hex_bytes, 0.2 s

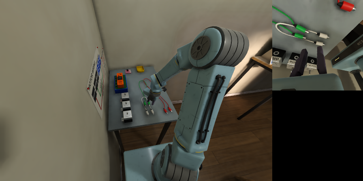R 112 569 431, -7 100 -7, 75 0 -67, 28. Base. Camera 658, 0 72 70, 100 0 0

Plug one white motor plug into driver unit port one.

7C580983D7CB7E160E9E1800800800
